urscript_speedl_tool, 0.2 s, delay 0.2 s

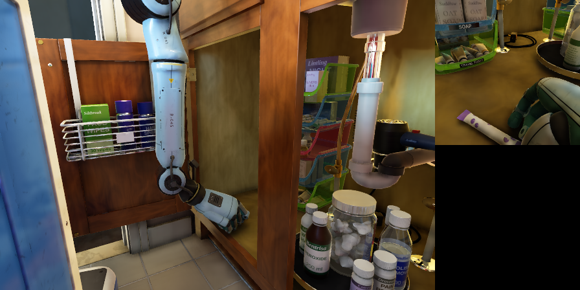R 26 428 717, 16 85 51, 95 0 -30, 19, tips 20 30 128, 20 82 129, 7 52 89, -12 48 79, -26 46 71. Camera 584, -1 24 97, 100 3 0

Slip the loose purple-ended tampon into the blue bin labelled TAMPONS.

speedl(in_tool([-0.001, 0.003, 0.001, 0.00, 0.00, 0.00]), a=5)
rq_move(218)
set_thumb([0.002, 0.015, 0.002])
set_index([0.001, -0.018, 0.005])
set_middle([0.000, 0.000, 0.000])
set_ring([0.000, 0.000, 0.000])
set_little([0.000, 0.000, 0.000])
